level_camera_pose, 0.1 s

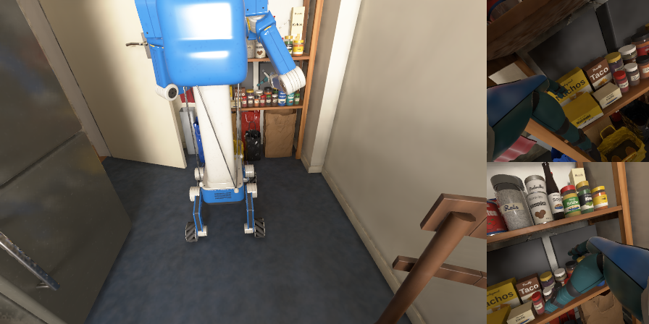R 127 329 1480, -60 44 67, 62 -28 73, 96, tips 15 -12 123, 21 106 124, 4 106 125. L -198 400 1558, 20 96 20, 4 19 -98, 96, tips 15 12 123, 21 -106 124, 4 -106 125. Base. Camera 1103, -2 56 83, 100 3 0
R532582620440544567562472573096t500500500i500500500m500500500 L450600639520596520504519402096t500500500i500500500m500500500 B500500500

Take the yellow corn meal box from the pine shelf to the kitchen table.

R528586625442557559550468581096 L451606646524594524504523403096
